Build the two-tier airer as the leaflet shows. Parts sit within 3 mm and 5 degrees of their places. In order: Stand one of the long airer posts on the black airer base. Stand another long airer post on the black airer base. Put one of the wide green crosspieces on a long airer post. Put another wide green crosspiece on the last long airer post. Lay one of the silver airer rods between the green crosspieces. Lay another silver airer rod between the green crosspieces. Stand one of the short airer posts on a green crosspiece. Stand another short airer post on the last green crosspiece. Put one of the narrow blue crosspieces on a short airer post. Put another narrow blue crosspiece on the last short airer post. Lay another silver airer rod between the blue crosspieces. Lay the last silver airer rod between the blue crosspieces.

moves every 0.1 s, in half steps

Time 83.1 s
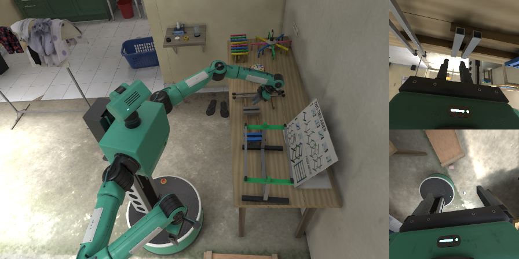C548 R453776353499600500469500405110e376743306 L560813573436577504494501400028e505747580

L498522499
L497536501e508512486
L497546501
L498544499
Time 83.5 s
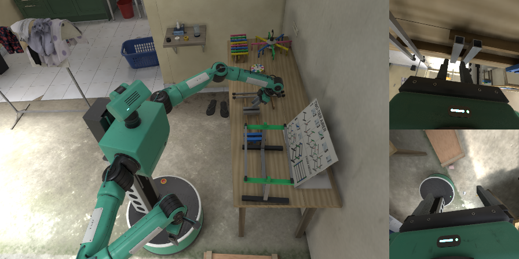C548 R453776353499600500469500405110e376742306 L560819573436577504494501400028e506750579

L498536499
L497524501
L497516501
L498510499
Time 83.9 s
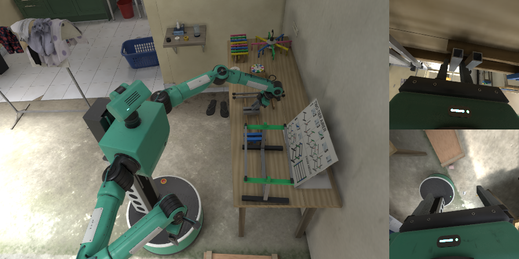C548 R453776353499600500469500405110e376742306 L560826573436577504494501400028e507753577

L498504499
L497500501
L497500501501500498472
hold
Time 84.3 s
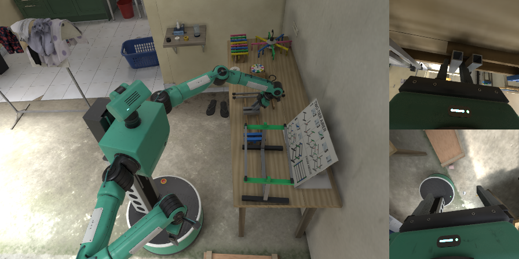C548 R453776353499600500469500405110e376742306 L560828573436577504494501400020e507753577

L497498501500500500500
hold
hold
hold
L498486499
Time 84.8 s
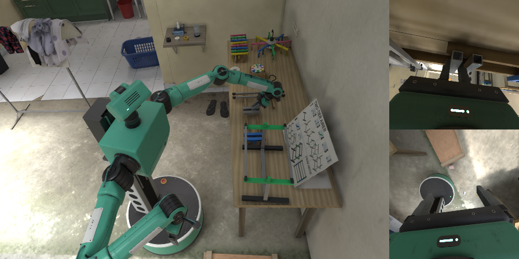C548 R453776353499600500469500405110e376742306 L560828573436577504494501400019e507754577

L497472498
L497458494499500497500
L496448486499500495500
L495440465499500490500e485460519
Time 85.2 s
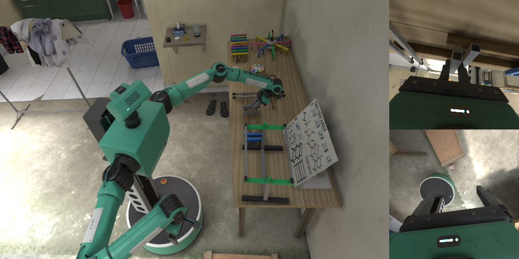C548 R453776353499600500469500405110e376742306 L560820571438578504494501400019e505749580

L494434443498500483500e478456526
L493432429498500476500e473456531
L491432423497500473500
L493430420497502473500
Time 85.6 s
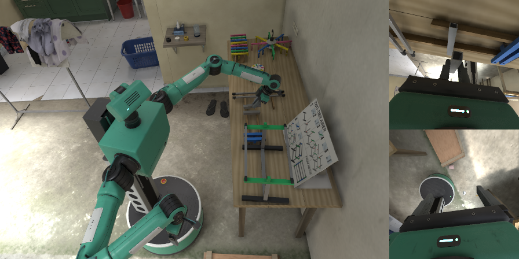C548 R453776353499600500469500405110e376742306 L559806557452588504493501400019e499740587

L494432418496502475500
L494432418494500474500
L493432420497500473500e489468503
L493430420497500473500e492466498
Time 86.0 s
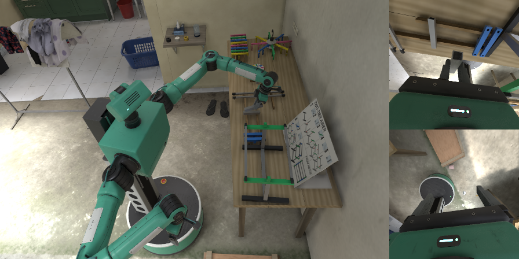C548 R453776353499600500469500405110e376742306 L558793541468595502493499400019e495734590

L493428417497500473500e498468492
L493430420497502473500e503470488
L494432418497502473500e506470482
L494436415497500473500e509468477
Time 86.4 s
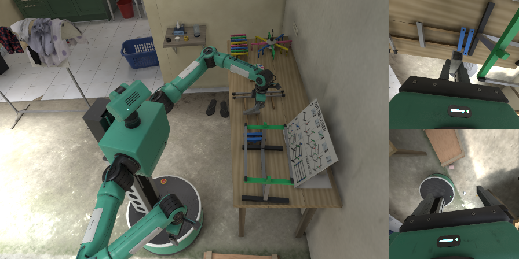C548 R453776353499600500469500405110e376743306 L556776521491600500492499400019e495727588

L493440413495500472500e512468472
L492446410495502472500e514466469
L491452404496502470500
L491460400496502470500
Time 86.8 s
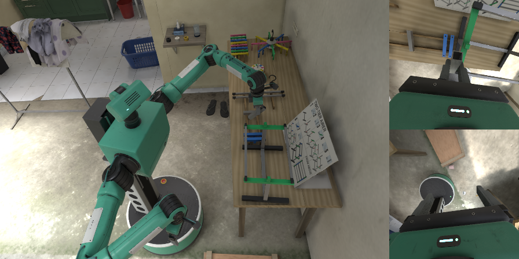C548 R453776353499600500469500405110e376742306 L555765501513599498491499400019e497719581

L492470398498502471500
L492478398498500471500e522466441
L491484396495500472500e522464434
L491490396495502472500e524470431
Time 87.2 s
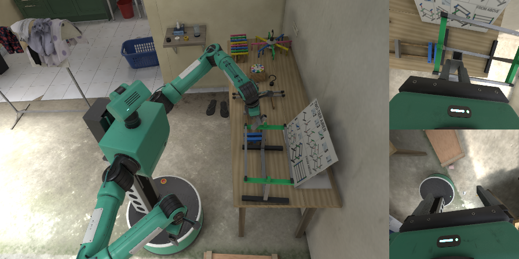C548 R453777353499600500469500405110e376743306 L553760478534594496490499401019e502712569

L490494397497502473500e525474424
L490496397497502473500e522474418
L488494396495502472500
L488494396496500470500
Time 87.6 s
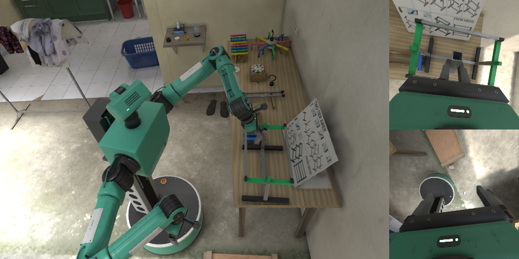C548 R453777353499600500469500405110e376743306 L551759455552585493488499401019e507706552

L488494396498500471500e514478400
L491494396497502473500e509480397
L490492397497502473500e505486396
L489492408496502475500e502492402
